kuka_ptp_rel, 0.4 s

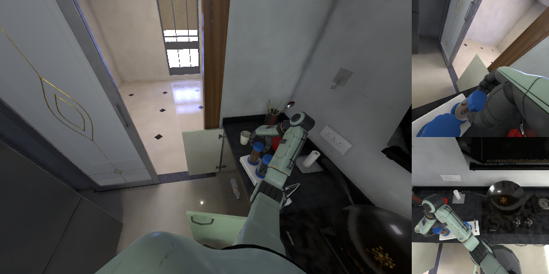R joints -13 47 78 39 -111 -60, 666 261 180, 0 0 -100, -4 100 0, 54, tips 21 18 149, 31 91 150, 8 91 150, -13 52 68. Torso joints 590. Base. Camera 85 62 766, 48 54 -69, 75 -66 0

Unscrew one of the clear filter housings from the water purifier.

PTP_REL {A1 -2.12, A2 -7.46, A3 15.26, A4 -12.76, A5 7.23, A6 26.43}
GRIP(64.5)
SET_thumb({thumb_x -0.8, thumb_y -5.4, thumb_z 0.1})
SET_index({index_x 0.1, index_y 5.4, index_z 0.1})
SET_middle({middle_x 0.0, middle_y 5.6, middle_z 0.0})
SET_ring({ring_x 0.0, ring_y -1.7, ring_z 6.4})
